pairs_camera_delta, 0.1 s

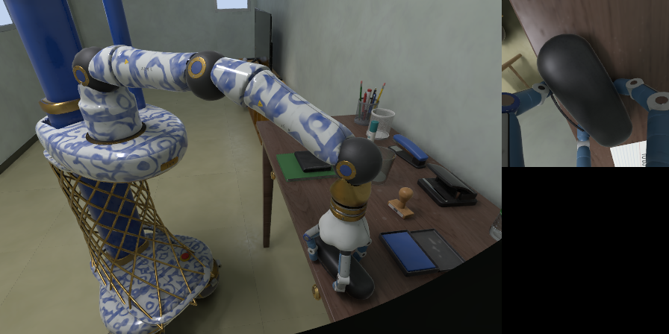R 174 203 567, 4 84 53, 79 30 -53, 76, tips 0 -49 146, 42 23 146, -37 18 146. Camera 501, -1 -84 -55

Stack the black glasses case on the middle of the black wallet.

position x=+0 y=-6 z=-4 grip=-18 thumb thumb_x=+0 thumb_y=+5 thumb_z=-1 index index_x=-17 index_y=-8 index_z=-3 middle middle_x=+14 middle_y=-3 middle_z=-2
